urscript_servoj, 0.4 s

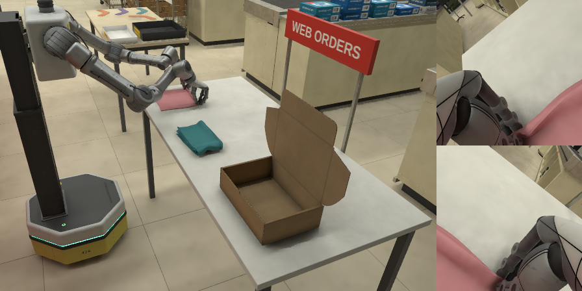R joints 43 20 -44 80 17 -75 53, 743 -110 817, -4 0 -100, 100 -4 -4, 2, tips 16 34 134, 24 51 135, 7 53 136, -11 52 132. L joints 46 23 -49 79 22 -71 53, 752 102 817, -4 0 -100, -100 3 4, 2, tips 16 -34 134, 25 -52 135, 7 -53 136, -11 -52 132. Torso joints 741. Base. Camera 16 -1875 1696, 37 77 -52, 91 -42 3
servoj([0.7476, 0.3530, -0.7677, 1.4021, 0.2905, -1.3017, 0.9233]) # right
rq_move(251) # right
set_thumb([0.016, 0.034, 0.134]) # right
set_index([0.024, 0.051, 0.135]) # right
set_middle([0.007, 0.053, 0.136]) # right
set_ring([-0.011, 0.052, 0.132]) # right
servoj([0.8054, 0.3949, -0.8593, 1.3762, 0.3807, -1.2317, 0.9194]) # left
rq_move(250) # left
set_thumb([0.016, -0.034, 0.134]) # left
set_index([0.025, -0.052, 0.135]) # left
set_middle([0.007, -0.053, 0.136]) # left
set_ring([-0.011, -0.052, 0.132]) # left
set_torso([0.741])
set_base([0.000, 0.000, 0.0000])

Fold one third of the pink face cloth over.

servoj([0.7249, 0.3731, -0.7530, 1.5134, 0.2832, -1.3820, 0.9358]) # right
rq_move(255) # right
set_thumb([0.018, 0.057, 0.127]) # right
set_index([0.022, 0.042, 0.131]) # right
set_middle([0.006, 0.045, 0.132]) # right
servoj([0.7840, 0.4242, -0.8416, 1.4939, 0.3738, -1.3112, 0.9372]) # left
rq_move(255) # left
set_thumb([0.018, -0.056, 0.127]) # left
set_index([0.022, -0.040, 0.130]) # left
set_middle([0.006, -0.045, 0.132]) # left
set_base([0.000, 0.000, 0.0001])
